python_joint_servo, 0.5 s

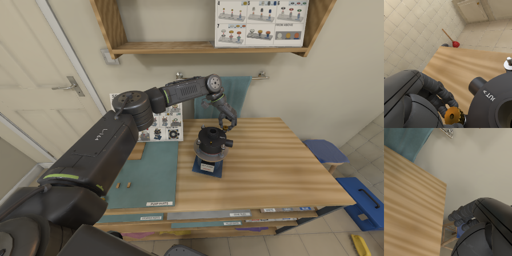R joints 27 107 -4 120 98 -69 29, 419 -385 382, 0 0 -100, 100 0 0, 81, tips 13 -10 103, 18 89 104, 3 90 105, -11 90 102, -24 88 86. L joints 92 18 -91 59 122 -70 -59, 593 14 229, 0 2 -100, 7 100 2, 16, tips 13 -25 104, 21 -54 105, 4 -52 105, -8 -35 47, -18 -35 43. Torso joints 717. Base. Head 18 42. Camera 133 24 614, 71 23 -67, 31 -95 0
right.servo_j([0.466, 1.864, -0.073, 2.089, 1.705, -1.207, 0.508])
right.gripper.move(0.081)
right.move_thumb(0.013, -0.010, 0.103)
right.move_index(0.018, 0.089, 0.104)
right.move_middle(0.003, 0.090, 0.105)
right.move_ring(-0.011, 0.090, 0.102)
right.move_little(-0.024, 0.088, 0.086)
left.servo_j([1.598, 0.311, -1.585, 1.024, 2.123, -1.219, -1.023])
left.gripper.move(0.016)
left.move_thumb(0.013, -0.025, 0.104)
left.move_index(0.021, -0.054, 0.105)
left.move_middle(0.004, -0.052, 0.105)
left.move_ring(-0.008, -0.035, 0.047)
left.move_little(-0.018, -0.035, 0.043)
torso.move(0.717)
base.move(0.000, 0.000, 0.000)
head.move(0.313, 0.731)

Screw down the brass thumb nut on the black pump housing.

right.servo_j([0.471, 1.865, -0.076, 2.090, 1.706, -1.207, 0.509])
left.servo_j([1.578, 0.254, -1.547, 0.904, 2.161, -1.346, -1.215])
left.gripper.move(0.001)
left.move_thumb(0.013, -0.041, 0.099)
left.move_index(0.019, -0.045, 0.103)
left.move_middle(0.005, -0.046, 0.102)
left.move_ring(-0.008, -0.036, 0.047)
left.move_little(-0.018, -0.034, 0.044)
